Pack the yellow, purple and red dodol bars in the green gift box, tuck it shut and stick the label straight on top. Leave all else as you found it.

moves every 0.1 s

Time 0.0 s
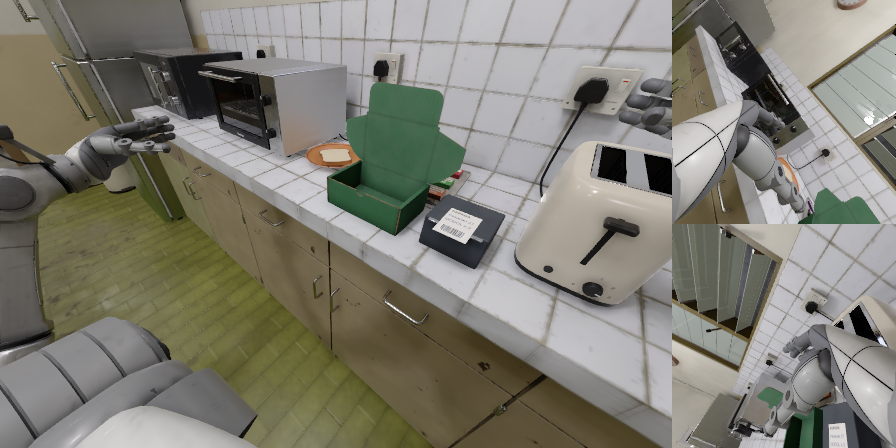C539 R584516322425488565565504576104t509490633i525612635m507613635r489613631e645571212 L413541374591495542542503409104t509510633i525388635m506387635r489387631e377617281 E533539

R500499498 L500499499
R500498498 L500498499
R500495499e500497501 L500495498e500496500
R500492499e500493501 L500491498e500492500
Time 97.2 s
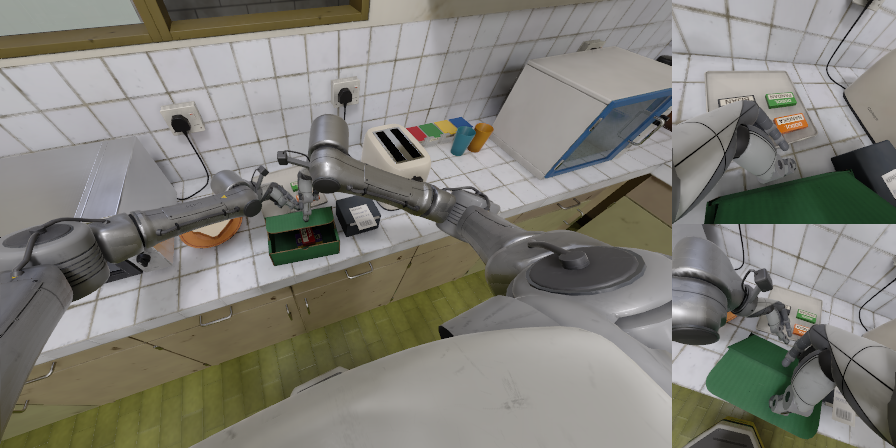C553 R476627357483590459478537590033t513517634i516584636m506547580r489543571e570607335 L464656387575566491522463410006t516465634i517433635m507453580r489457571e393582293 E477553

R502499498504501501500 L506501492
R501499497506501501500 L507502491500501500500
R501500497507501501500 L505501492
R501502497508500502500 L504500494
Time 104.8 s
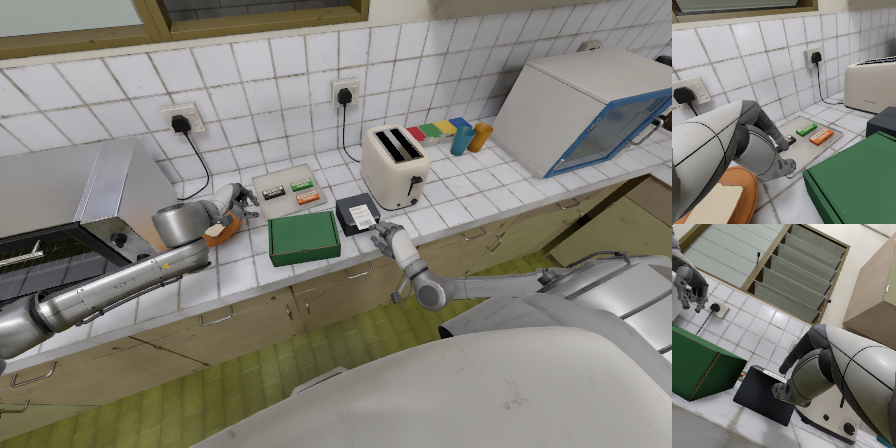C553 R526653356452553570482416551008t516533634i517568636m507547580r489544572e625601292 L439637368539587529506530405006t516466634i517433635m507453580r489457571e365593260 E477553

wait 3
R499499498
hold
hold
R499499499
hold
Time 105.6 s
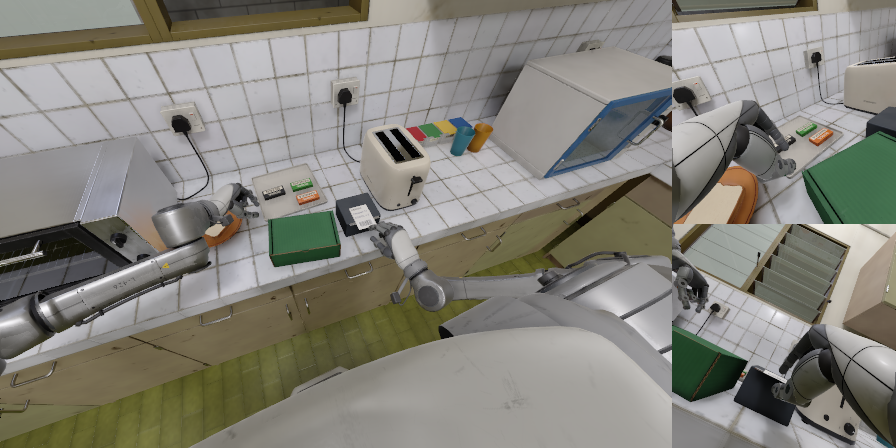C553 R526653356452553570482416552008t516533634i517568636m507547580r489544572e625602292 L439637368540587529506530405006t516466634i517433635m507453580r489457571e365593260 E477553

R499499500
R499499503
R497499507
R495499511
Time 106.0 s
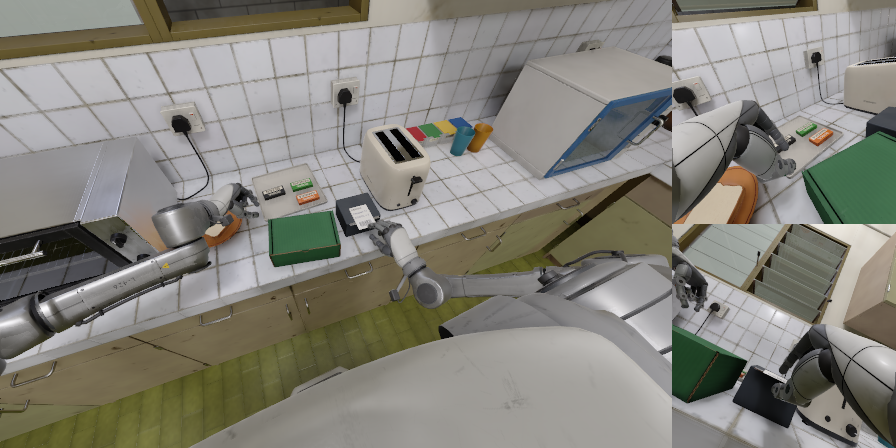C553 R525653358452553570482416551008t516533634i517568636m507547580r489544572e624602293 L439637368539587529506530405006t516466634i517433635m507453580r489457571e365593260 E477553

R494498514
R494499515
R495499513
R496498509
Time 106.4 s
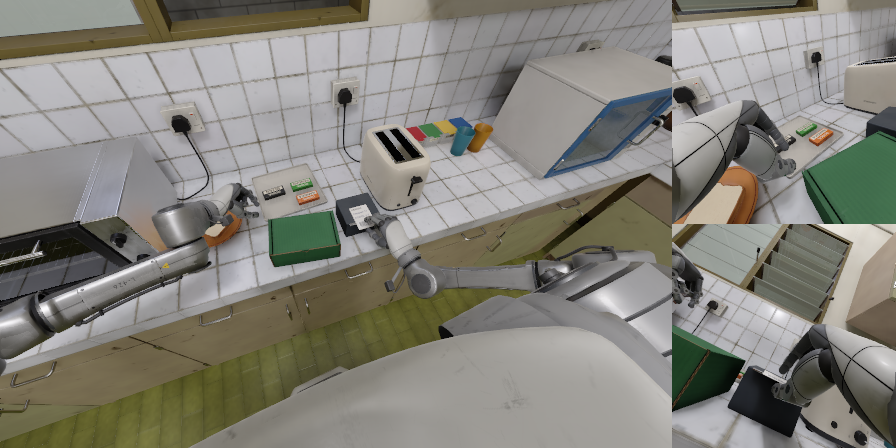C553 R523653365452553570482416551008t516533634i517568636m507547580r489544572e622603296 L439637368540587529506530405006t516466634i517433635m507453580r489457571e365593260 E477553

R498499504
hold
hold
Rt501502500i500497500
Rt501506500i500494500
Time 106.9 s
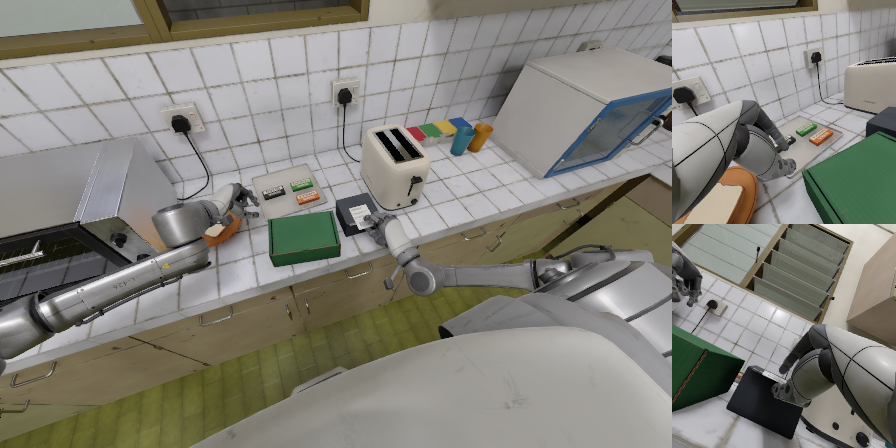C553 R522653365452553570482416551007t516534634i517568636m507547580r489544572e621603297 L439637368540587529506530405006t516466634i517433635m507453580r489457571e365593260 E477553

Ri500494500
Rt501505500i501493500
Rt501504500i501494500
Rt501504500i501493499
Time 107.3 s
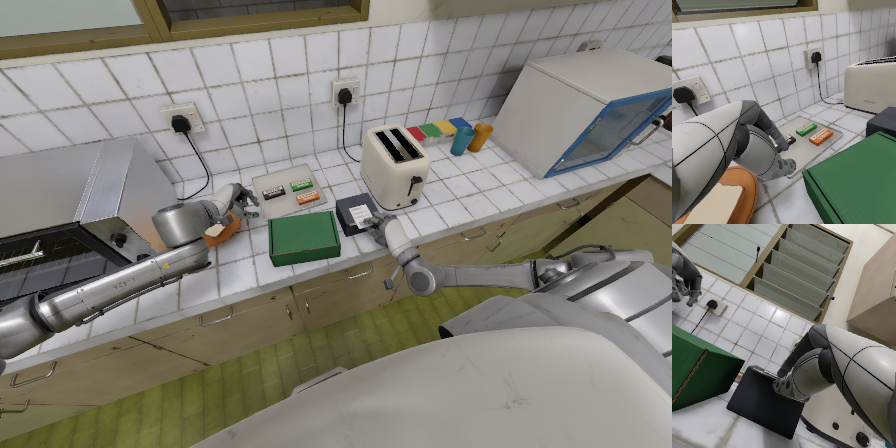C553 R523653365452553570482416552000t517540634i518559636m507547580r489544572e621603297 L439637368540587529506530405006t516466634i517433635m507453580r489457571e365593260 E477553

Rt501504500
Rt500501499i500497499
R499499499t500504498i501494498m500500498r500500498
Rm500500496r500500497
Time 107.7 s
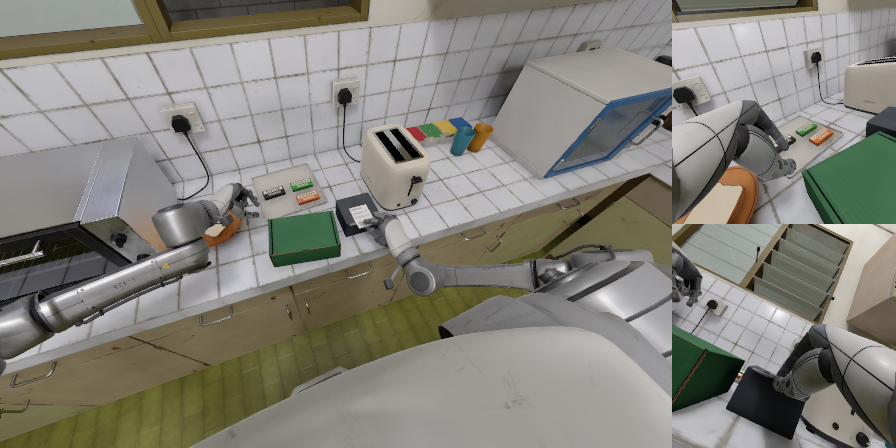C553 R522653365452553570482416551000t517541634i518557636m507547580r489544571e621603297 L439637368540587529506530405006t516466634i517433635m507453580r489457571e365593260 E477553

Rt500505499r500500497
Rt500505499m500500497r500500497
R500496499m500500497r500500497
R499493500t500504499r500501498
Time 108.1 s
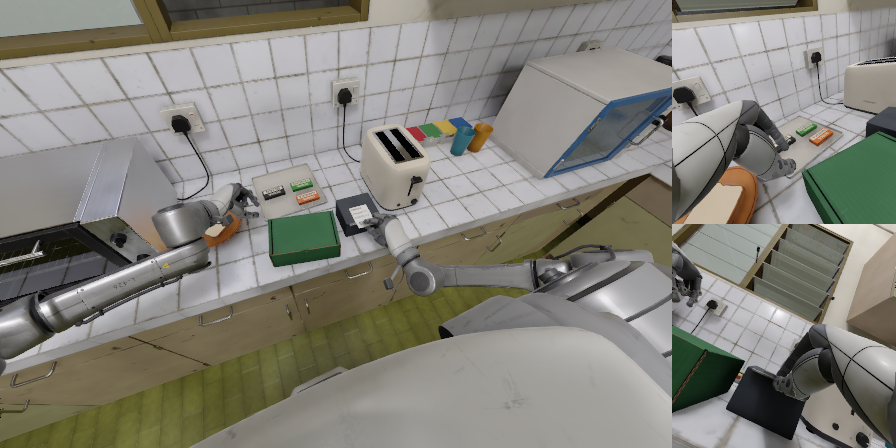C553 R522653365452553570482416551000t517542634i518557636m507547575r489544567e621603297 L439637368539587529506530405006t516466634i517433635m507453580r489457571e365593260 E477553

R499487500r500501498
R498481501t500503499
R498475503t500503499
R497471504t500503499
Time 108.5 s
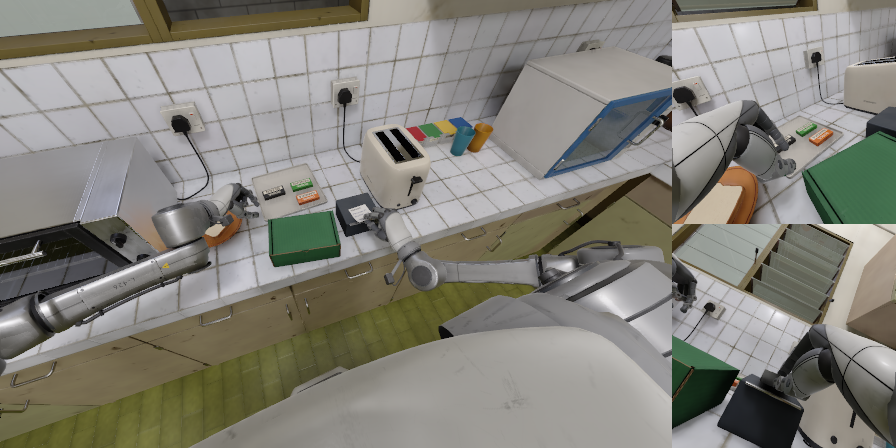C553 R522648366452553570482416552000t517543634i518556636m507547574r489545565e623600297 L439637368540587529506530405006t516466634i517433635m507453580r489457571e365593260 E477553

R492471502500501500500t500503499e501493506
R484475498500502500500t500503499e496503505
R473482491501504500500t500503499e485521501 L501500499e500497503
R462488485501506500500e474537497 L504500500
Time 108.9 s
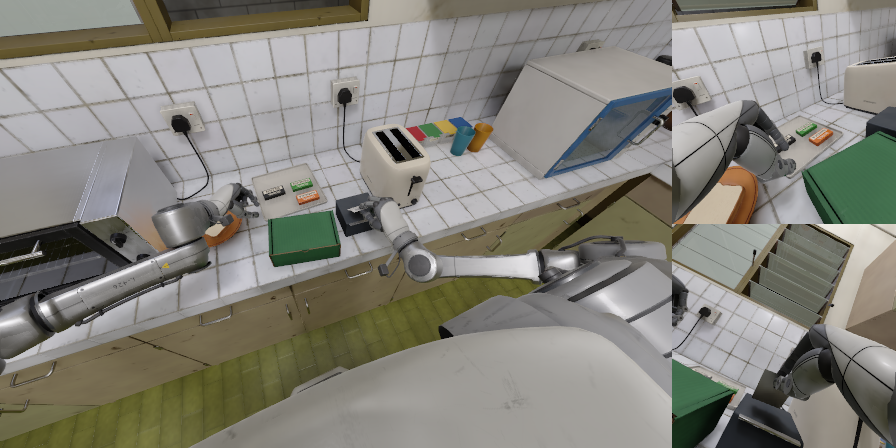C553 R516636366454553571484416552000t517543634i518556636m507547574r489545565e622601298 L439637368540587529506530405006t516466634i517433635m507453580r489457571e365592260 E477553

R455493481500507500500e463547495 L508501501500501500500
R452496480500507500500e456550494 L511502501
R454498483501506500500e454545496 L513503502501501500500
R456500486501504500500e454537498 L515504502501501500500
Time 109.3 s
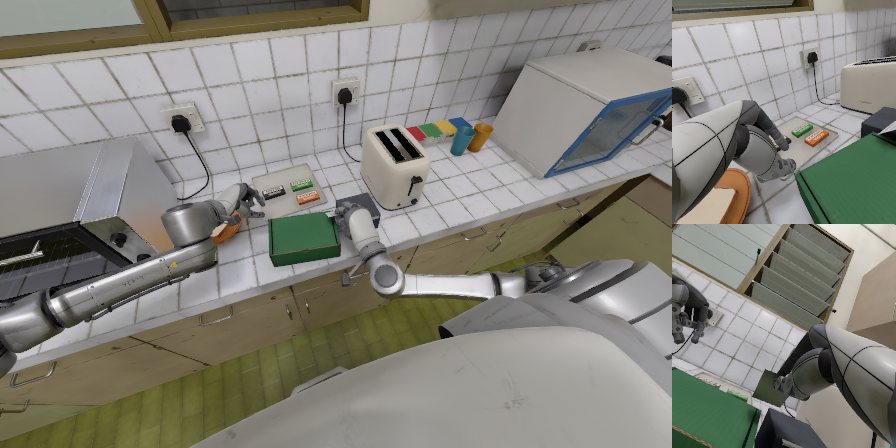C553 R497634360462553575489416553000t517543634i518556636m507547574r489545565e606620296 L443638369540587529504530405006t516466634i517433635m507453580r489457571e368593263 E477553

R459503490500502501500e457529501 L516504502500501500500
R461505493e460522503 L516503502500501500500
R464505495500500500500e464517504 L516503502500501500500
R467503496 L516503502500501500500
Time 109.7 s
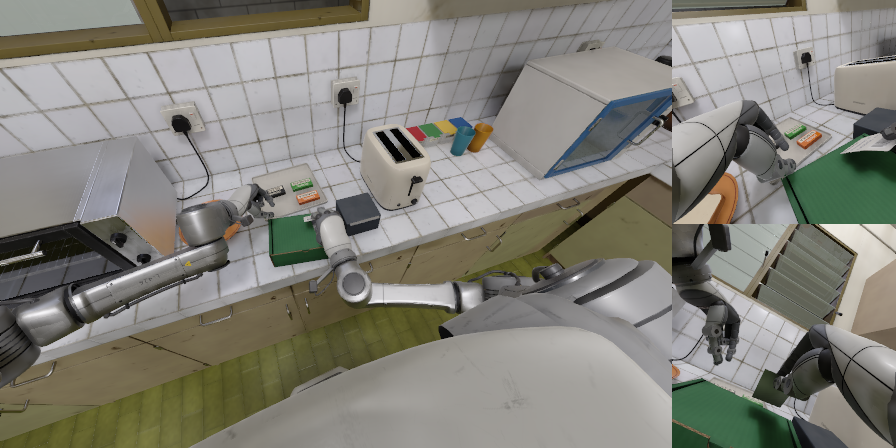C553 R483636357463553576491416553000t517543634i518556636m507547574r489545565e589630297 L449640370540587529503530405006t516466634i517433635m507453580r489457571e372596266 E477553

R476503496 L515503502500501500500
R485501497 L514503501
R493500498 L510502501500501500500
L507501500
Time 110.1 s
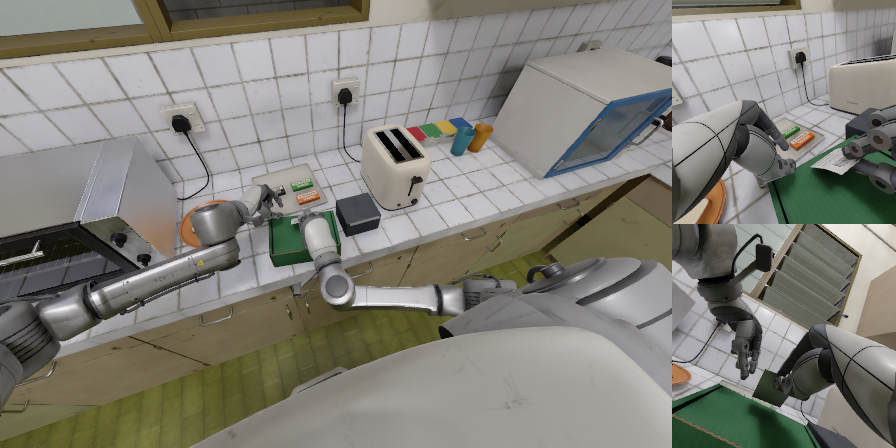C553 R474637356463553576490416553000t517543634i518556636m507547574r489545565e582634297 L455642371541587528502530404006t516466634i517433635m507453580r489457571e376598268 E477553

L503500500
hold
hold
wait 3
R502500499 L501499500
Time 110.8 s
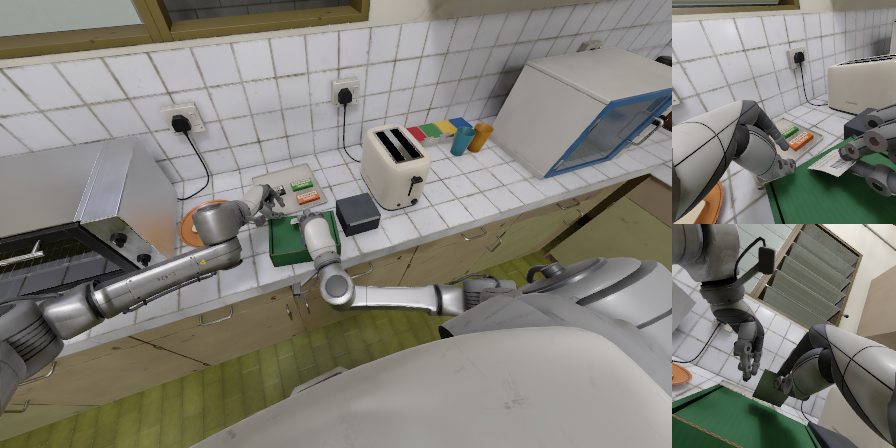C553 R474637356463553576490416553000t517543634i518556636m507547574r489545565e582634297 L456642372541587528501530404006t516466634i517433635m507453580r489457571e376599269 E477553

hold
hold
L500499499
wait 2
R500500500 L501499499
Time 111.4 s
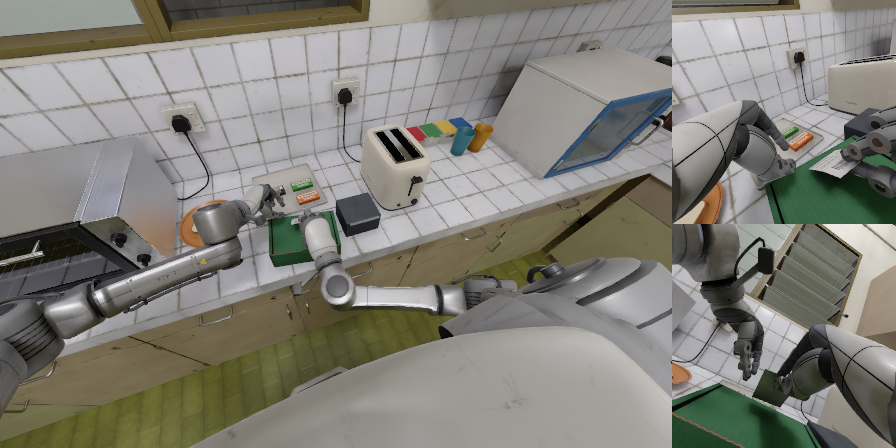C553 R474638356463553576490416553000t517543634i518556636m507547574r489545565e582634297 L456642372541587528501530404006t516466634i517433635m507453580r489457571e376599269 E477553

R500502500 L503498499
R500506501 L505498500
R500508500501500500500 L507498500
R500510499502500500500 L510499500
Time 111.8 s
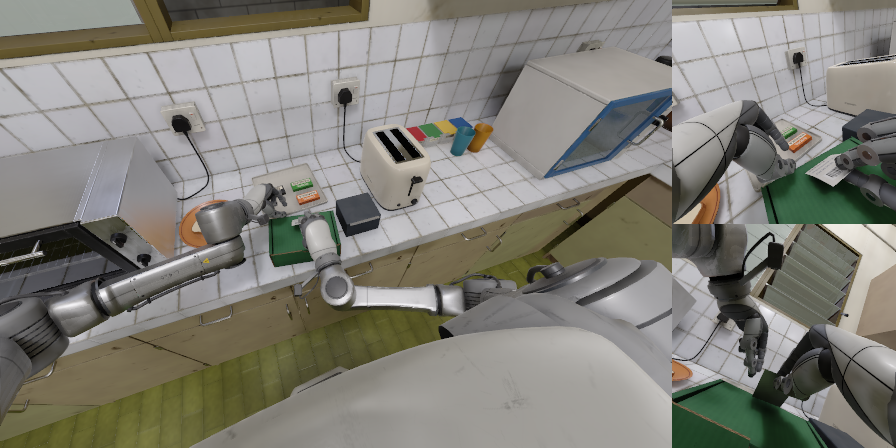C553 R474641357463552577490416553000t517543634i518556636m507547574r489545565e582634297 L458642372541587528501530404006t516466634i517433635m507453580r489457571e377599270 E477553

R500511497504500501500 L514500501
R501512496505500501500 L519504501
R501512495506500501500 L523507501
R501512494506500501500 L521509500e516510507
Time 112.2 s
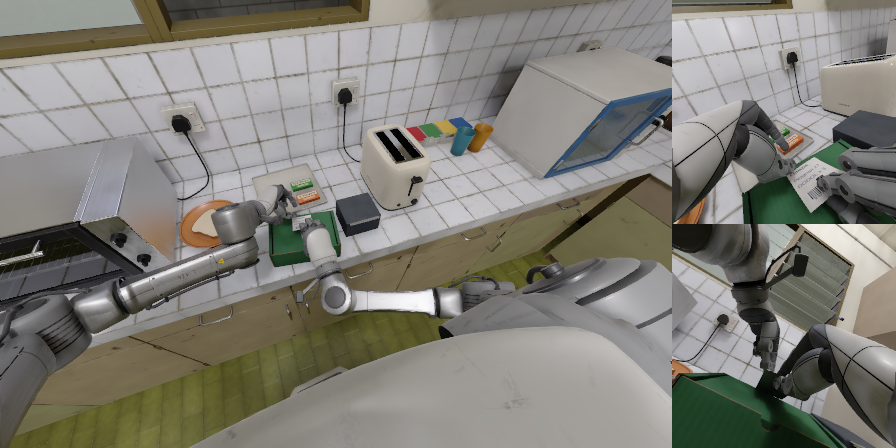C553 R474645356462546581491412546000t517543634i518556636m507547574r489545565e581634296 L466644373541587527501529404006t516466634i517433635m507453580r489457571e382602272 E477553

R501510494505500501500 L517509500
R501507495504500501500 L511508499
R500504496 L506507499
R499502498501500500500 L502509499
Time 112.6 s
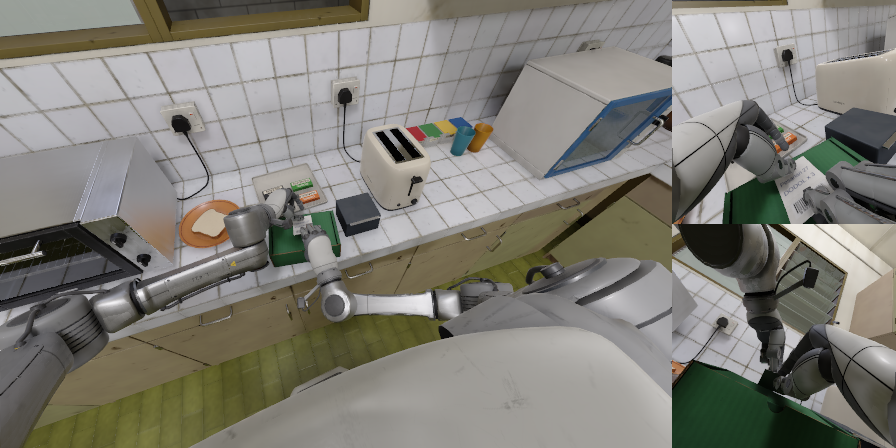C553 R474648354462541583492410542000t517543634i518556636m507547574r489545565e581635295 L470648373541587527501530404006t516466634i517433635m507453580r489457571e387606274 E477553

L501512498
R500499499 L500509498
L499505499
hold
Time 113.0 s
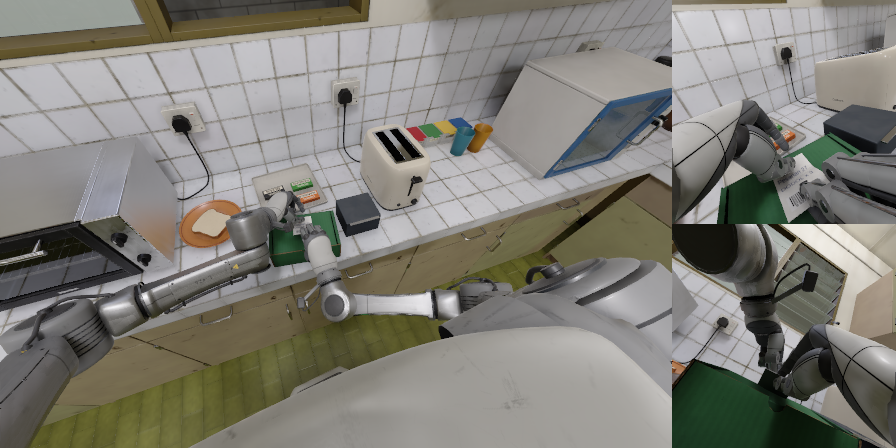C553 R474648355462541583492409542000t517542634i518556635m507547574r489545565e580635296 L471650373541587527501530404004t516463633i517433635m507453580r489457571e388608273 E477553

L499502500t499504501
L499495500
L500489499t499505501
L502487491
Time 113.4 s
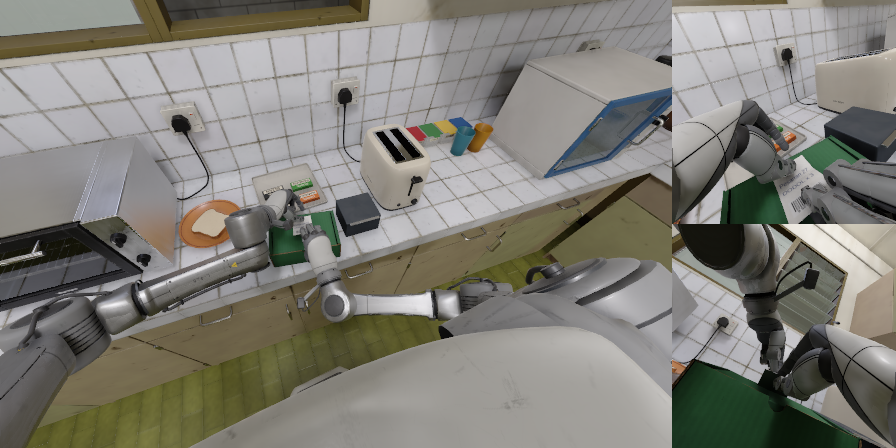C553 R474648354462541583492410542000t517543634i518556635m507547574r489545565e580635295 L471648373541587527501529404008t516467634i517433635m507453580r489457571e387607273 E477553

L503491483t500499500e493498495
L502500484e496502494
L501508492
L500512497
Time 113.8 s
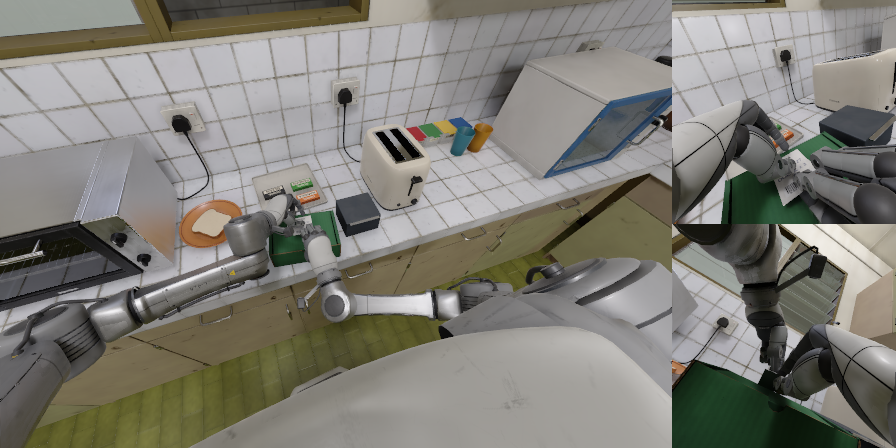C553 R474648354462541583492409542000t517543634i518556635m507547574r489545565e581635295 L471649369541587528502530405006t516466634i517433635m507453580r489457571e386608271 E477553

L500511499
L500507499
hold
Lt499505501
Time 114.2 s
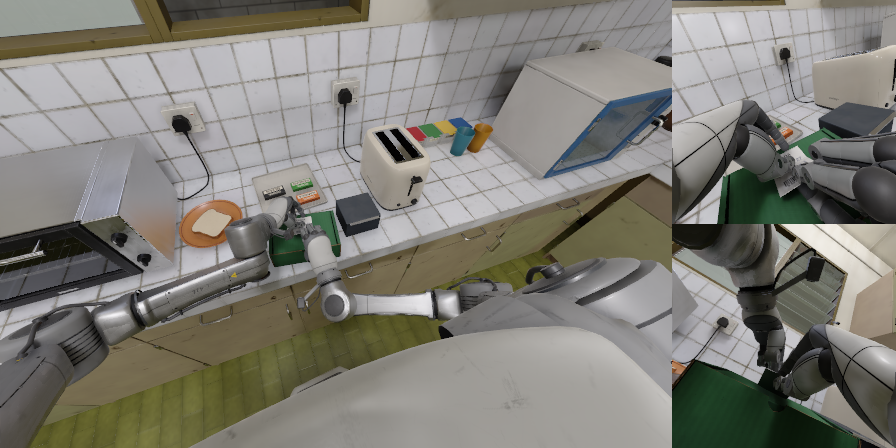C553 R474648355462541583492409542000t517542634i518556635m507547574r489545565e580635296 L471651369541587528501530405002t517461633i517433635m507453580r489457571e386609270 E477553

hold
Lt499507502
Lt499508502
Rt500503499i500497499
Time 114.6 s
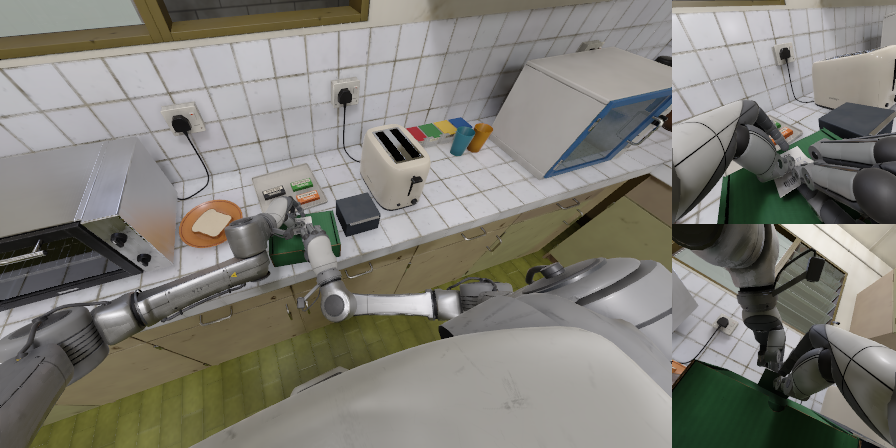C553 R474648355462541583492409542000t517542634i518556635m507547574r489545565e580635296 L471650369541587528501530404003t517462633i517433635m507453580r489457571e386609270 E477553

Rt500501500i500499500 Lt498509502
Rt500499500i500501500 Lt498510502
hold
Rt500499500i500501500 Lt498511503
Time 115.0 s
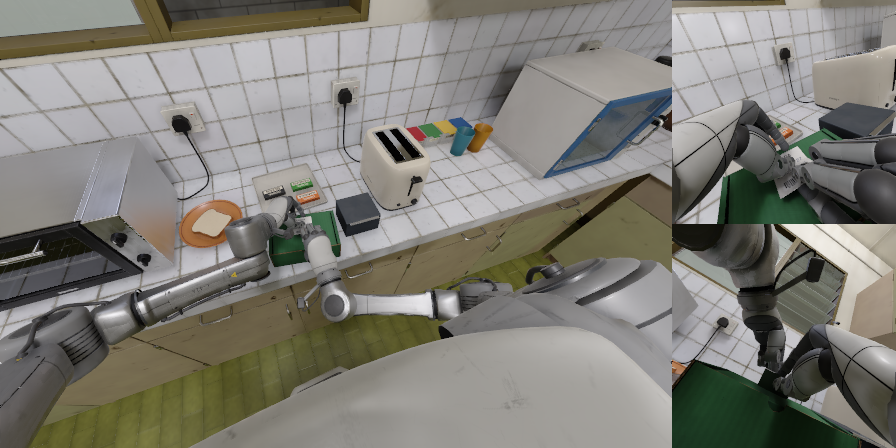C553 R474648355462541583492409542000t517541634i518557635m507547574r489545565e580635295 L471650369541587528501530405003t517462633i517433635m507453580r489457571e386609270 E477553

Rt500498500i500502500 Lt498512503
Rt500496500i500504500 L500504499
Rt499493500i499508500m500500502r500500502 Lt498513502
Rt499492500r500499504
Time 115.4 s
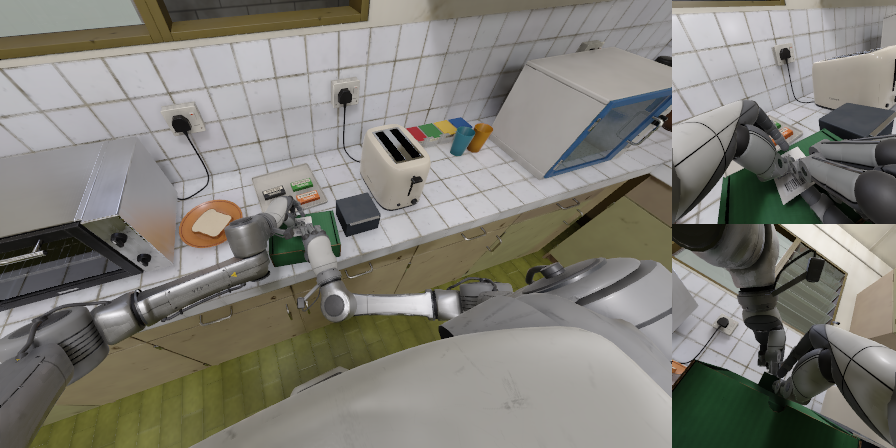C553 R474648355462541583492409542002t516536634i518562635m507547575r489544566e580635296 L471650369541587528501530405003t516463634i517433635m507453580r489457571e386609270 E477553

Rt499493500m500500502r500499505 Lt498514502
Rm500500502
Rm500500502r500500502 Lt498515503
Rm500500502
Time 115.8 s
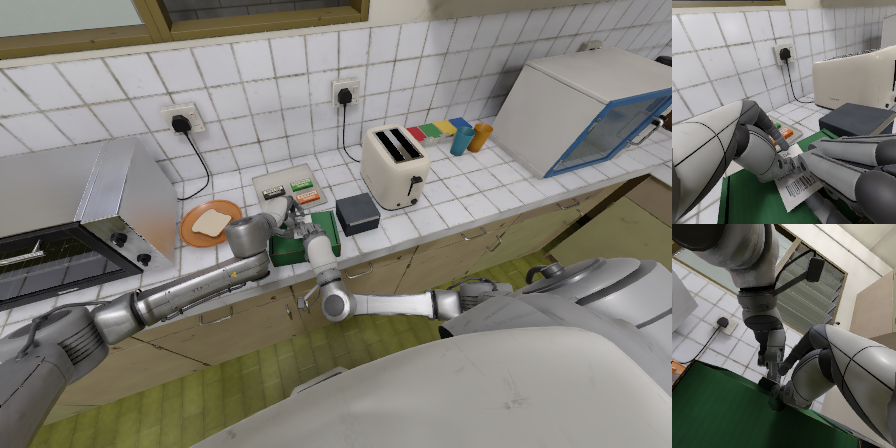C553 R474648355462541583492409542009t515531634i517565636m507547578r489544571e580635295 L471650369541587528501530405004t516463634i517433635m507453580r489457571e386609270 E477553

Rm500500502 Lt497515503
R500499499t500501500m500500502 Lt497516502
R499498499
Rt500502500
